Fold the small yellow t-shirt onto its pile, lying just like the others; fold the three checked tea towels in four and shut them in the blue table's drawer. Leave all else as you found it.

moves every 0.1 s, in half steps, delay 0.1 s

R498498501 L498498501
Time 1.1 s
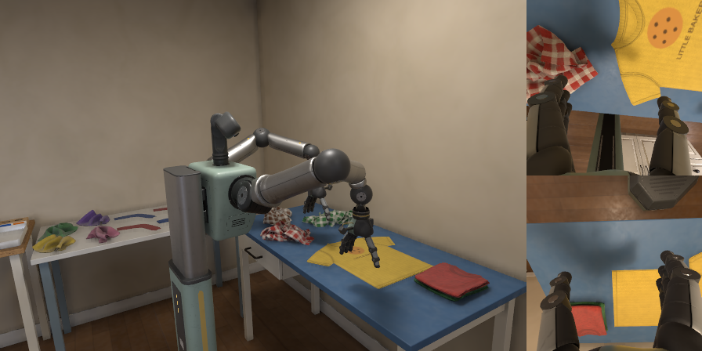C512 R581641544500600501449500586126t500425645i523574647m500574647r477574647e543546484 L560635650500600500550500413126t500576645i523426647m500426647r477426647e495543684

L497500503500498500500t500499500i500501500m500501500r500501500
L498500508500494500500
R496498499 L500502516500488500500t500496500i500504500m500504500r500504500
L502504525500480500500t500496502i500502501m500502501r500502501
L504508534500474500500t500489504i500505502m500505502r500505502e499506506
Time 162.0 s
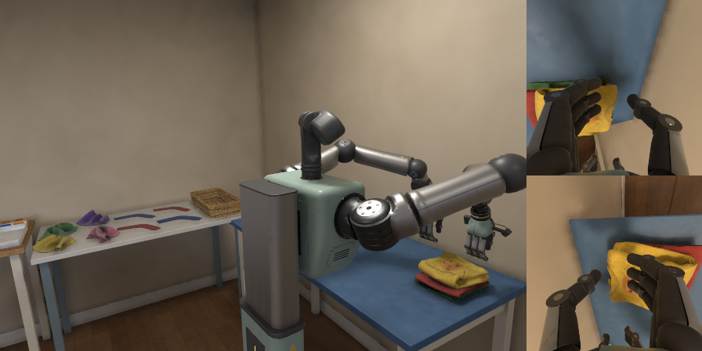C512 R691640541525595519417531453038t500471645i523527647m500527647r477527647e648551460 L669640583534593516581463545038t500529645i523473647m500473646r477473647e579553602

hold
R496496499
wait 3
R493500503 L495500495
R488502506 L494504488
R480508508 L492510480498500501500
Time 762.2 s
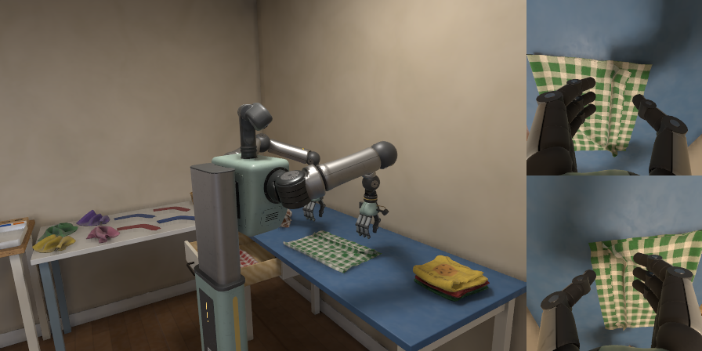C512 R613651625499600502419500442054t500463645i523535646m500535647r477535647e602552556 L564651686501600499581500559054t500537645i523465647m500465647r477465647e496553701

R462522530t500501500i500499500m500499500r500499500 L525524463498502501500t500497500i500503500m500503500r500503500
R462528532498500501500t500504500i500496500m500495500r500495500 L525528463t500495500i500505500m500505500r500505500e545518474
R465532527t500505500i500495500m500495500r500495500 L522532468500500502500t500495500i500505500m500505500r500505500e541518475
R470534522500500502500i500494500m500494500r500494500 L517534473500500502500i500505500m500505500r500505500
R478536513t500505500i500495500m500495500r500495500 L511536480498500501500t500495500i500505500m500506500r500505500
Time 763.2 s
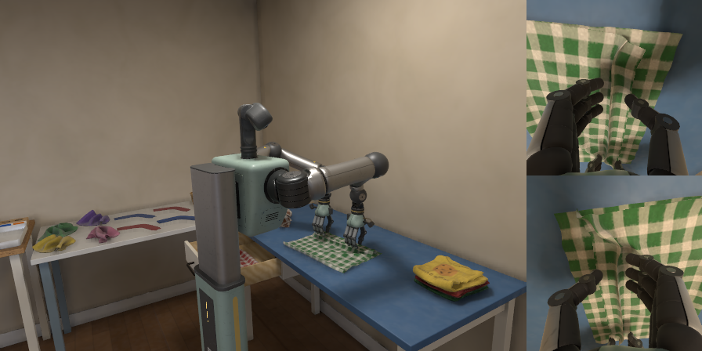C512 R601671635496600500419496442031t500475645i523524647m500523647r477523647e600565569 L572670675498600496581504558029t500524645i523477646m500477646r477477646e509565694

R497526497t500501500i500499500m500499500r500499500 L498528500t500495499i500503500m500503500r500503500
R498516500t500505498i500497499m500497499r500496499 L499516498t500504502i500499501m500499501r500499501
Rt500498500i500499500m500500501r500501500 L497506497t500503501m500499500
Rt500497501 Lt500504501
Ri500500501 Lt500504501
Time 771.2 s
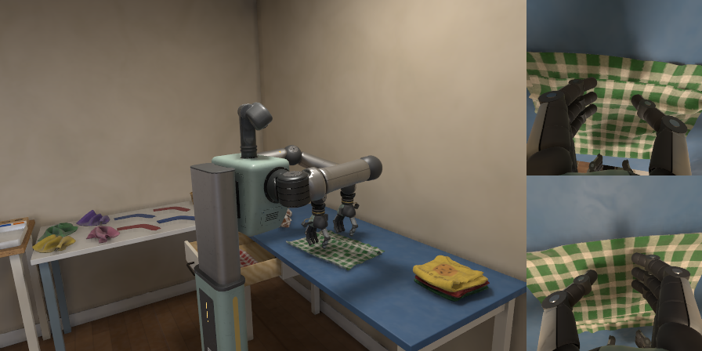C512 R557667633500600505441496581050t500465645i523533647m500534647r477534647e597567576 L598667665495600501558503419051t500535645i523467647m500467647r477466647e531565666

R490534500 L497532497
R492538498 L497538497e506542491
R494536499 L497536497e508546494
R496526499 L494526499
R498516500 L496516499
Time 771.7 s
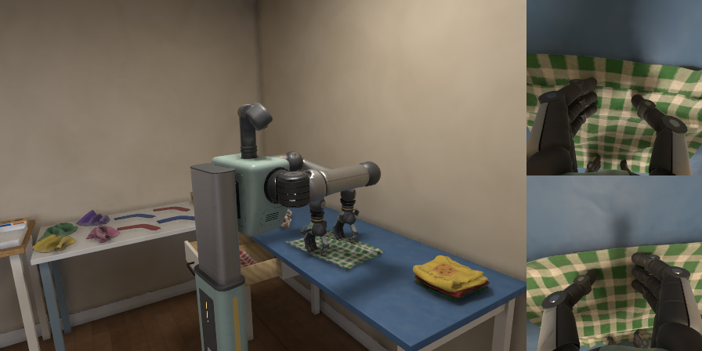C512 R556676634500600505441496581050t500465645i523533647m500534647r477534647e596574578 L598676665495600501558503419051t500535645i523467647m500467647r477466647e531573665

hold
R498508500
Rt500500501 Lt500500501
hold
Rt500501501i500498500m500498500r500498500 Lt500499501i500502500m500502500r500502500
Rt500503500 Lt500497500
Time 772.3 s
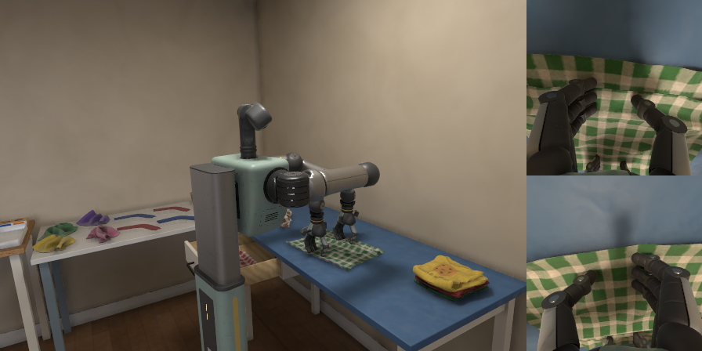C512 R555676634500600504441497581050t500465645i523533647m500533647r477533647e596574578 L598676664496600500559503419050t500534645i523467647m500467647r477467647e531574665

Rt500508499i500495499m500495499r500495499 Lt500492499i500505499m500505499r500505499
Rt500514497i500493498m500493498r500493498 Lt500486498i500507499m500507499r500507499
Rt500516497i500492499m500492499r500492499 Lt500485497i500508499m500508499r500507499
Rt500514497i500492499m500493499r500493499 Li500507499m500506499r500506499
Ri500493500m500494500r500495500 Lt500494499m500505500r500505500
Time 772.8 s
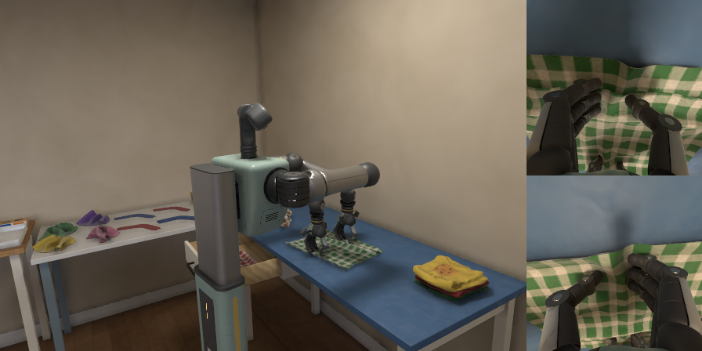C512 R555676634500600505441496581029t500478642i523526645m500525646r477525645e596574578 L598676665496600501559503419030t500522642i523475646m500475646r477474646e531574665

Rt500503500 L496502499t500499501i500503500
Rt500500501 L496502499t500501502
Rt500497502i500498501r500499501 Lt500502502
Rt500497502i500499501r500500501
Rt500496502i500500501m500501501r500501501 Lt500504501i500499500m500500501r500499500
Rt500494502i500502501m500503501r500503500 Lt500506502i500497501m500498501r500497501
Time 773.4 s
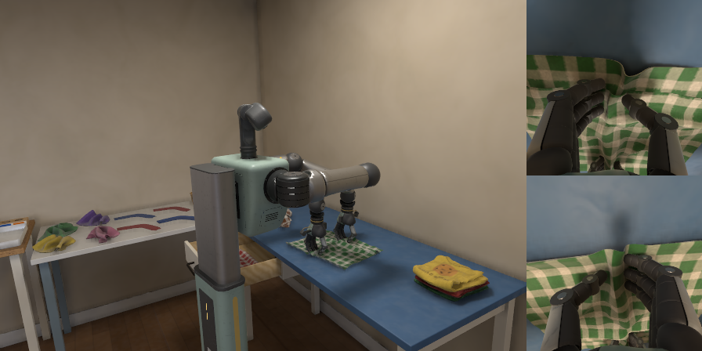C512 R555676634499600505441496581024t500480643i523522646m500522646r477523646e596574578 L598676665496600501559503419026t500521643i523478646m500477646r477477646e531574665

Rt500492502i500504501m500504501r500503500 Lt500507502i500496501m500497501
Rt500492502r500503500 Lt500507502r500497501
Rt500491502i500504501m500504500 Lt500508502m500496500
Rt500491502i500504501m500504500 Lt500509502m500496500
Rt500490503m500504501 Lt500509502
Rt500495502i500501501m500500501r500499500 Lt500508502i500501500m500499500r500501500
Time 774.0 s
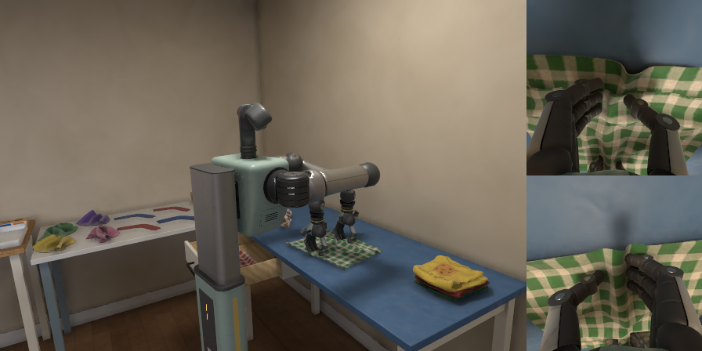C512 R555676634500600505441496581033t500475643i523525646m500526646r477526646e596574578 L598676665496600501559503419033t500524644i523474647m500473646r477474647e531574665

Rt500499501m500499500 Lt500504502m500499500
R501508496t500505499i500497499m500496499r500497499 Lt500498500i500502499m500502499r500503499
Rt500510498i500494499m500494498r500495499 Lt500494499i500503499m500504499r500504499
Rt500511497i500493499m500493498r500494499 Lt500491498i500505499m500506499r500505499
Rt500513496i500492499m500492498r500493499 Lt500488497i500507499m500507499r500506499
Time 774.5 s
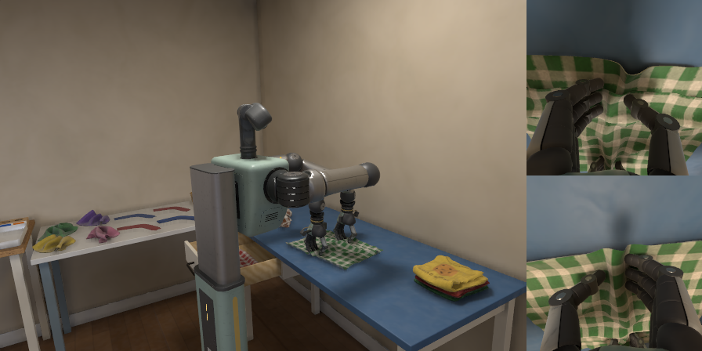C512 R555676634500600505441496581022t500482642i523522645m500522645r477521645e596574578 L598676665496600501558503419027t500521643i523477646m500476646r477478646e532574665

Rt500511497i500492499m500493499r500493499 Lt500487496i500508498m500508499r500507498
Rr500494499 Lt500489496i500507498m500508498r500507498
Rt500502500i500496500r500497500 L497502497t500494499i500504500m500505500
Rt500499502i500498501m500499501 Lt500499501r500502500
Rt500496503i500500502m500500501r500500501 Lt500502502i500500501m500501501r500500501
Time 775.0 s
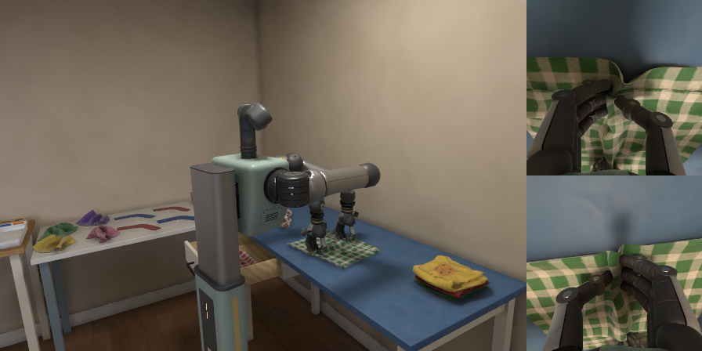C512 R555676634499600505441495581008t500490641i523515644m500516645r477515645e596574577 L598677665496600501559504419009t500510641i523485645m500483645r477486644e532574665

Rt500495503r500501501 Lt500504503
Rm500501501 Lt500504502i500499501m500500501r500499501
Rt500496502r500501501 Lt500504502r500499501
Ri500501501 Lt500504502m500499501
Rt500497502m500501501 Lt500504502i500499501r500499501
hold
Rt500496502 Lt500504502i500499501
Rt500497502i500502502r500500501 Li500500501
Rt500498501i500502501 Li500498501r500499501
R499508498t500503499i500499500m500498500r500498499 Lt500499500i500501500m500501500r500501500
Rt500508497i500497499m500496499r500495498 Lt500494498i500503499m500503499r500504499
Rt500510496i500496499m500494498r500494498 Lt500489496i500506498m500506499r500507498
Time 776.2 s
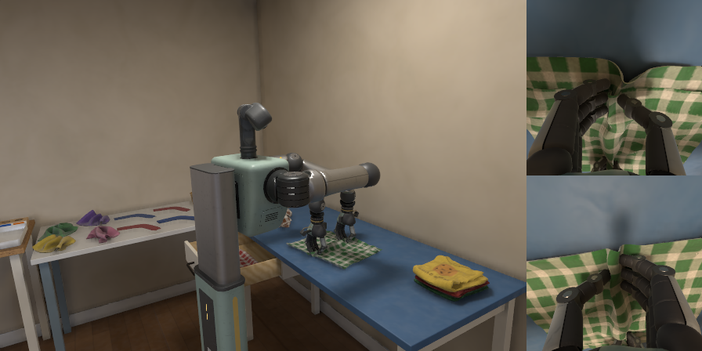C512 R555676634500600505441496581010t500487643i523514645m500515646r477515646e596574578 L598676665496600501559504419012t500513643i523485646m500483646r477484646e532574665

Rt500515493i500493498m500491497r500492497 Lt500484492i500510496m500509497r500510496
Rt500515493i500492498m500491497r500492497 L497504497t500485492i500509497m500510497r500509497
R501506494t500514493i500492498m500490497r500492497 Lt500486493i500508498m500511497r500508497
Rr500492497 Lm500511497
Ri500493498 Lt500488494r500506498
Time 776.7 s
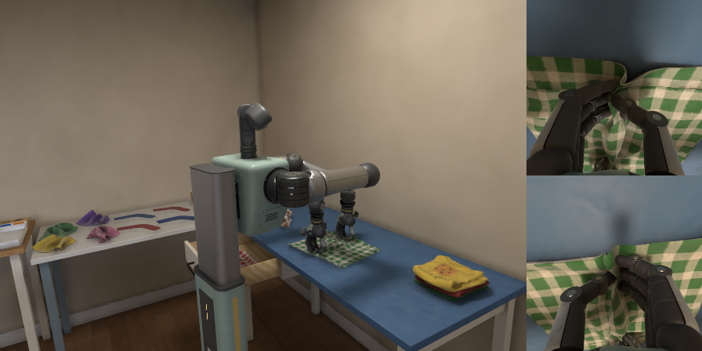C512 R555676634499600505441495581000t500495640i523510644m500513645r477510644e596574577 L598676665496600501559504419001t500504640i523494644m500485645r477492644e532574664

Rt500513493m500489497 Li500505498m500512496
Rr500492498 Lr500506498
Lt500487494
hold
Rr500492497 Li500505498r500506498
Ri500493498 Lt500487493m500513496r500507498
Li500506498
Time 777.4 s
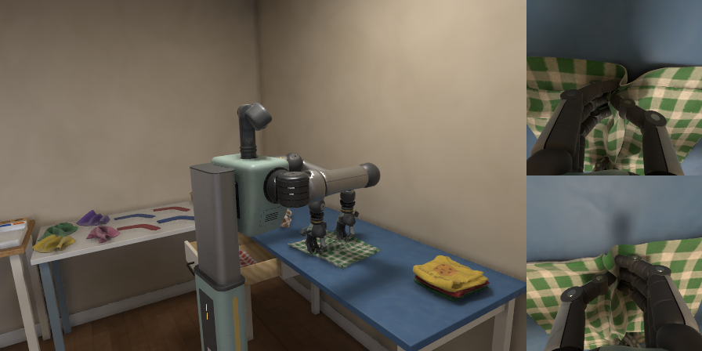C512 R555676634500600505441495581000t500495641i523509644m500513645r477509645e596574577 L598676665496600501558504419001t500503641i523494644m500485646r477493645e532574664

Lm500514496
R501502496t500514493 L498500500
R501496496 L498494500t500486493r500508497
R501484496m500488496r500492497 L498484500
R499472498i500493497 L496472499i500505498m500514495
R498464500t500514492r500492497 L496462499t500485492i500505498m500515495
R498458500i500493497 L496456499
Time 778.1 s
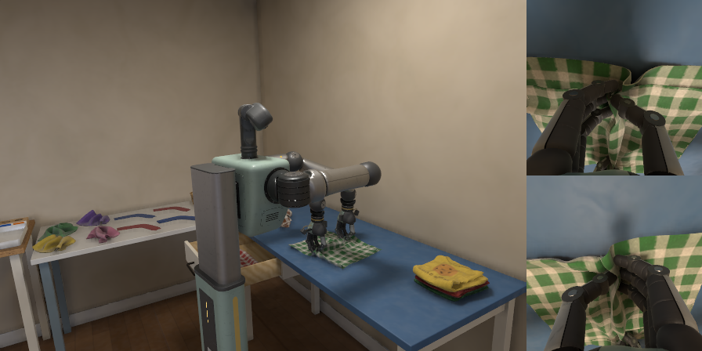C512 R556673634500600505441496581000t500496641i523508644m500514646r477508644e597571577 L598673665496600501558503419001t500503641i523498643m500485647r477493645e531570666

R498456500 L496454499t500485491m500516494r500508496
R498458500m500487495e499468498 L496458499i500504498
R500460500e494454501 L498462500r500508497
R498466500e494456501 L498466500r500508497
R498476500e493472503 L496476499
